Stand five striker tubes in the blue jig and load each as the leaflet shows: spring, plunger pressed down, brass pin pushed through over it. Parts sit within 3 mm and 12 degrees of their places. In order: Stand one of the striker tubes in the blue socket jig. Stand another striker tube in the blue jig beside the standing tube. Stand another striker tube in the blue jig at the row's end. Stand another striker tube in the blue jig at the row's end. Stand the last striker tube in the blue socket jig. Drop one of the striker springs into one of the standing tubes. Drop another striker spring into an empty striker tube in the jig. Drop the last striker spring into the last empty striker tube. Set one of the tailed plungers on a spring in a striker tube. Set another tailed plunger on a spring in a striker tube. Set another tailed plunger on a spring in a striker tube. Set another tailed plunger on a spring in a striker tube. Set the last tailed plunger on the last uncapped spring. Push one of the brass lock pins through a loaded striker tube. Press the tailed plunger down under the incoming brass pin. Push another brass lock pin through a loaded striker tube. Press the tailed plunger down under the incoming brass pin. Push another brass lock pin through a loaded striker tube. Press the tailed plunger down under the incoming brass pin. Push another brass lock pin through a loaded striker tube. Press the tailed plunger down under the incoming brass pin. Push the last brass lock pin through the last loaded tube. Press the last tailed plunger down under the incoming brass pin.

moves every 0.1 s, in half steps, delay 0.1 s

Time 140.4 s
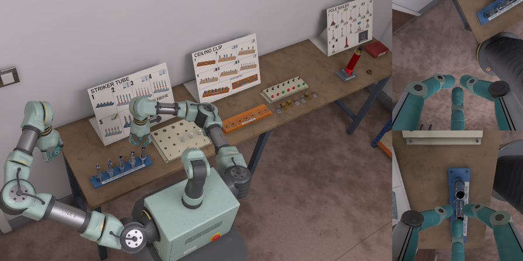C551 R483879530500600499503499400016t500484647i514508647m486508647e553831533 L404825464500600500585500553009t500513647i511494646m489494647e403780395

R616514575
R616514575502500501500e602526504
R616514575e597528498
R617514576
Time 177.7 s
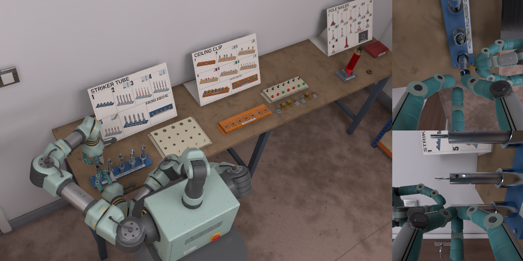C551 R442895493447500585458587473000t500491646i507504646m493503646e519873492 L434885501500600500581500441010t500514647i511494646m489494647e409809437

hold
L504498498t500499500
hold
hold
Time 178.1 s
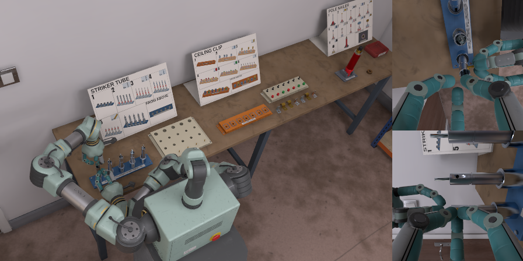C551 R442894493447500584458587473000t500491646i507504646m493503646e519872492 L434885501500600500581500441009t500513647i511494646m489494647e409809437

hold
Lt500501500
R501498498
R500498500
R499498502 Lt500501500
R500496504
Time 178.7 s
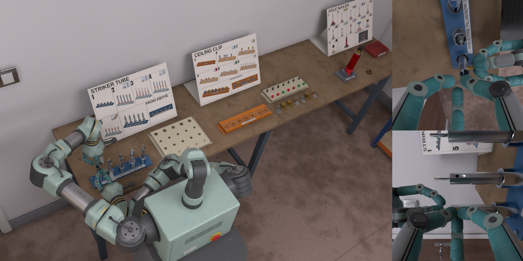C551 R442894493447500584458587473000t500491646i507504646m493503646e519872492 L434885501500600500581500441009t500513647i511494646m489494647e409809437

R498496506
R498496506
R500498507
hold
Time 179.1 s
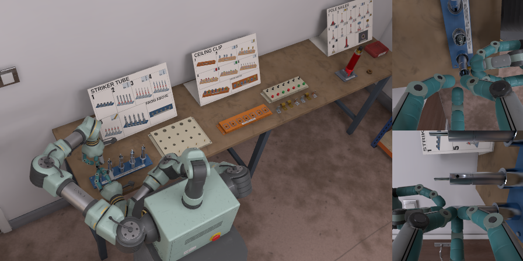C551 R441894494447500585458587473000t500491646i507504646m493503646e518871493 L434885501500600500581500441009t500513646i511494646m489494647e409809437

hold
L503498499
hold
hold
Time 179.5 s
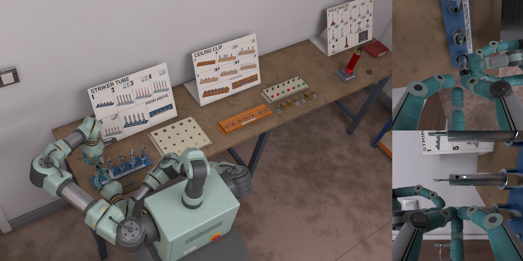C551 R441894495446500584458587473000t500491646i507504646m493503646e518871493 L434885501500600500581500441009t500513646i511494646m489494647e409809437

hold
Rt500502499i498498499m502499499
Rt500501500i499500500m501500500
Rt500498500i501501500m499501500
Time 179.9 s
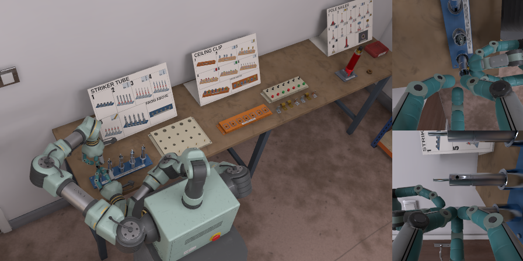C551 R441894495446500584458587473001t500491646i507504646m493503646e518871493 L434885501500600500581500441009t500513646i511494646m489494647e409809437

Rt500497500i502501500m497501500
Ri503501500m497501500 Lt500501501
Rt500498500i502501500
Rt500500499
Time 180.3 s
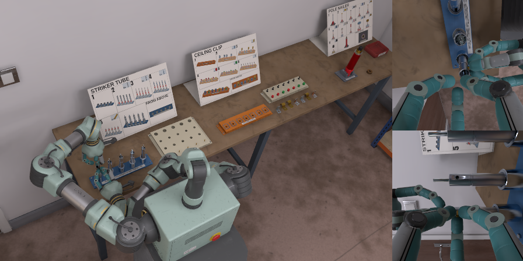C551 R441894495447500584458587473006t500488646i509505647m491504646e518871493 L434885501500600500581500441009t500513646i511494646m489494647e409809437

Rt500501500m499501500
R502498497
R505498492m499501500
R507498490m498501500
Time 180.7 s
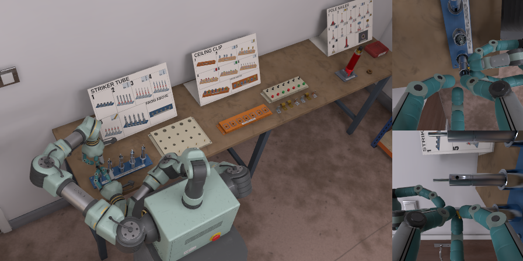C551 R441894495447500585458587473007t500488646i510506647m490505646e518871493 L434885501500600500581500441009t500513647i511494646m489494647e409809437

R507498490t500499500i501501500m499501500
R506498494
hold
Rt500499500m500501500
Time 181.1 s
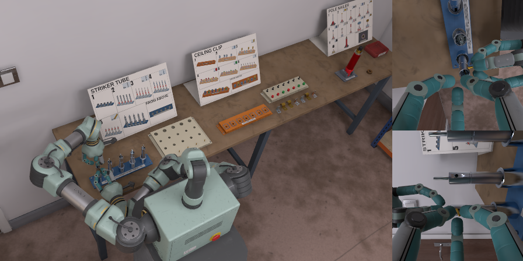C551 R442895493447501585458587473009t500488646i511506647m489506646e519872492 L434885501500600500581500441010t500513647i511494646m489494647e409809437

hold
hold
Rt500504500i495497500m504498500
hold
Rt500504500
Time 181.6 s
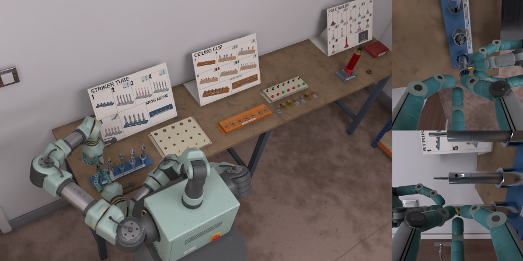C551 R442895493447500584458587473006t500489646i510505647m490506647e519872492 L434885501500600500581500441010t500513647i511494646m489494647e409809437

Rt500504500i495497499m504497500
Rt500504500m504497500
R502496501t500501499i497499498m501499499 Lt500500499
R500496504t500506497i492496495m508496495
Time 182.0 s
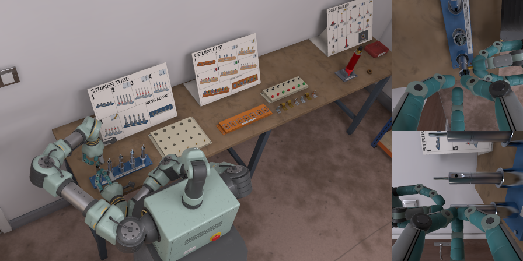C551 R442895493447500585458587473000t500493647i505503647m494503647e519872492 L434885501500600500581500441010t500513647i511494646m489494647e409809437

R498496506t500511494i486492491m514493491
R498498506t500513493i483490489m516491489 Lt500501501
hold
hold
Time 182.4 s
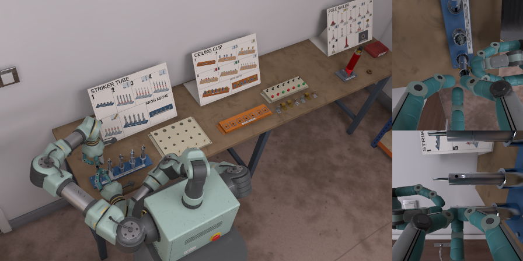C551 R441895494447500585458587473000t500494646i504503646m495502646e518872493 L434885501500600500581500441009t500513646i511494646m489494647e409809437

Rm516491489
R503496499
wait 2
Rt500511493i485491489m515492490 L503482499t500501501
R504498498t500503497i494496495m506497495 L504466500
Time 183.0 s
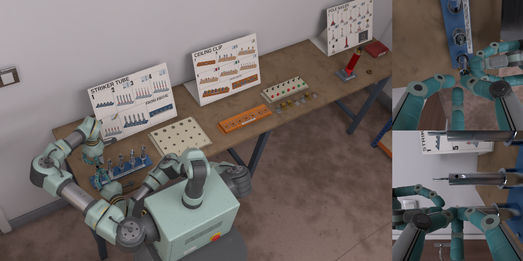C551 R441895495447500584458587473000t500493646i505503647m494503646e518871493 L434885501500600500581500441009t500513646i511494646m489494647e409809437

R513498484t500495500i504502499m497503499 L513456506
R525498473498500499500t500490501i510505501m491505501 L527460513
R543494478490500493500 L544474524t500499499
R560492496480500487500 L558490533
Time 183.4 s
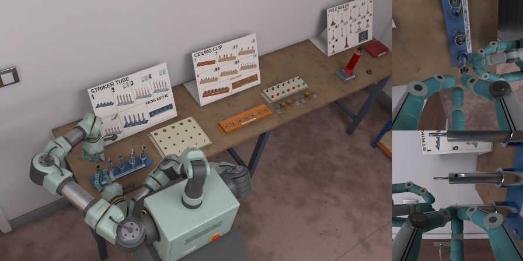C551 R442895492447501584458587473004t500489646i508504646m491505645e519873492 L435879502500600500581500441010t500514647i511494646m489494647e410806438

R573490519470500480500t500499500 L558500533
R580492535465500477500i500501500m500501500 L546504528
R585494548463500476500e579502566 L528502516
R588498555463502476500e581492569
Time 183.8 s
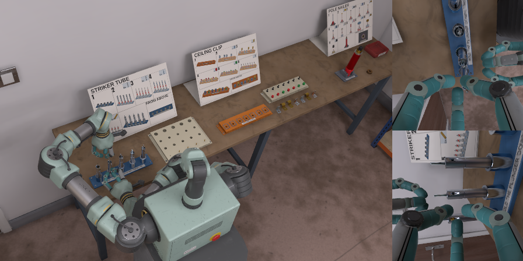C551 R454894494447520583468585459015t500484646i514507647m486507647e530877499 L444878508500600500581500441009t500513646i511494646m489494647e415805445

R590500560461502475500
R590502563460502477500
R592504564460500477500
R592504564460500477500e594446575 L503496499
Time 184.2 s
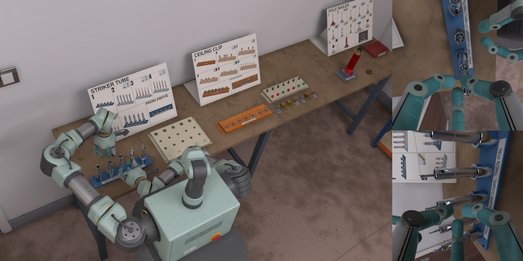C551 R470896505453547575480577439015t500484646i513508647m487508646e545876511 L445879508500600500581500441009t500513646i511494646m489494647e416806446

R592504564461500475500e595434574
R590504563461500475500
R588504562460500474500
R586502563460500474500
